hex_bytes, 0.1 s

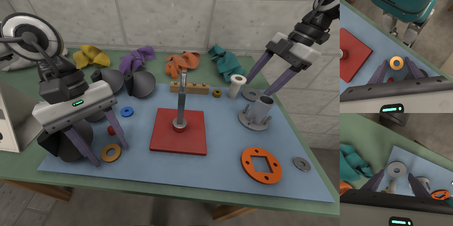R 304 309 396, -32 95 -5, 16 0 -99, 88. L -151 326 162, 21 94 -25, -77 0 -63, 64. Base. Head 0 48. Camera 354, 0 74 67, 100 0 0

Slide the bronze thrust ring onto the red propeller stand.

8008008008008008005097FE806802800800800B0D800800800800800
